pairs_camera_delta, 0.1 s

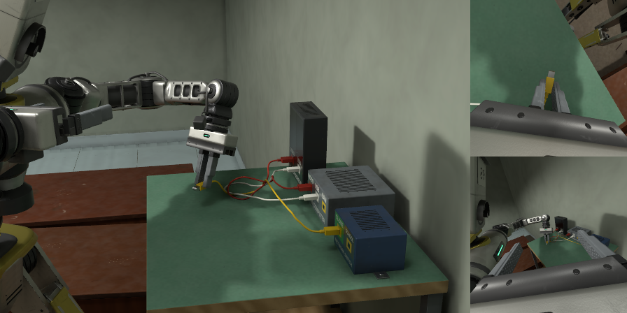R -235 -63 844, 42 -26 87, 90 5 -43, 110. L -74 58 1378, -21 98 5, -79 -20 58, 14. Base. Camera 1462, -2 -94 -35

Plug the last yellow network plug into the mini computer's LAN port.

R: position x=+0 y=+0 z=+0 | L: position x=+21 y=+2 z=-15 rotation rx=-0.3 ry=-13.9 rz=-5.7 grip=-14 | base forward=+0 left=+0 turn_left=+0.0
